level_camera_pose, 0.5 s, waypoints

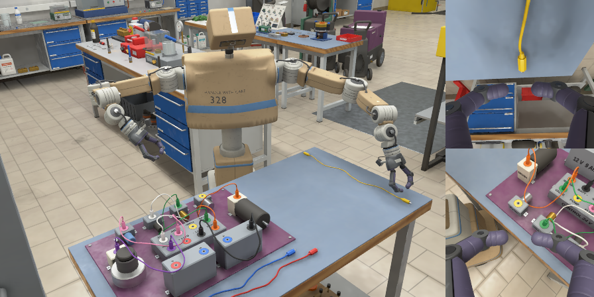R -266 700 1378, 70 70 -15, -23 2 -97, 26, tips 0 -22 130, 0 21 130. L 664 860 1322, 29 87 -41, 82 0 57, 26, tips 0 22 130, 0 -21 131. Base. Camera 906, -2 44 90, 100 4 0
R433675595570570485477502403026t500500500i500500500 L666715581529587459582500557026t500500500i500500500 B500500500

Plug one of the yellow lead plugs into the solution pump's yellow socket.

R433675595570570485477503403026 L668728579529586459581500558026
